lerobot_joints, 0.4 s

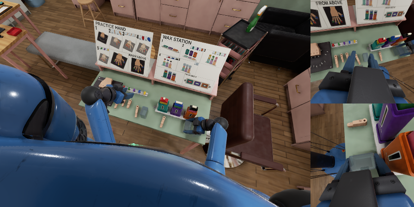R joints 5 -3 85 39 -89 -100, 406 -101 48, -2 64 -77, 100 3 0, 70. L joints 32 -16 144 33 -98 -40, 396 271 301, 62 -25 -74, -37 -93 0, 40. Torso joints 796. Base. Camera 91 20 902, 43 14 -89, 31 -95 0
{"right_j1.pos": 4.8, "right_j2.pos": -2.5, "right_j3.pos": 85.4, "right_j4.pos": 39.5, "right_j5.pos": -88.6, "right_j6.pos": -99.8, "right_grip.pos": 75, "left_j1.pos": 32.0, "left_j2.pos": -16.0, "left_j3.pos": 143.9, "left_j4.pos": 33.2, "left_j5.pos": -98.2, "left_j6.pos": -40.1, "left_grip.pos": 42, "t1.pos": 796.2, "forward.pos": 0.0, "left.pos": 0.0, "turn_left.pos": 0.0}

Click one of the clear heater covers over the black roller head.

{"right_j1.pos": 4.8, "right_j2.pos": -2.8, "right_j3.pos": 87.3, "right_j4.pos": 39.5, "right_j5.pos": -89.8, "right_j6.pos": -98.6, "right_grip.pos": 64, "left_j1.pos": 32.0, "left_j2.pos": -16.1, "left_j3.pos": 143.9, "left_j4.pos": 33.2, "left_j5.pos": -98.2, "left_j6.pos": -40.1, "left_grip.pos": 42, "t1.pos": 796.2, "forward.pos": 0.1, "left.pos": -0.1, "turn_left.pos": 0.0}
